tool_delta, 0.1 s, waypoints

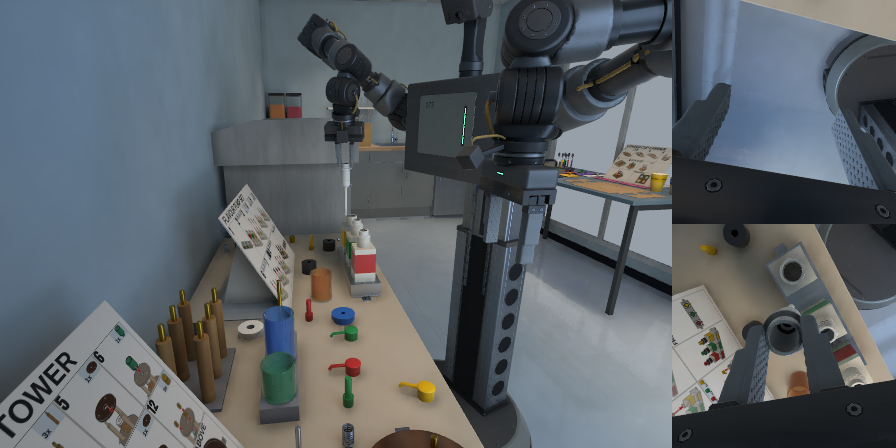R 28 140 1106, 4 97 25, 98 1 -20, 26. L 253 187 508, 0 100 0, -13 0 99, 78. Base. Camera 486, 0 29 96, 100 1 0

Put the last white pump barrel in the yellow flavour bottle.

R495510498499500501493 L501501500501500501500 B500500500
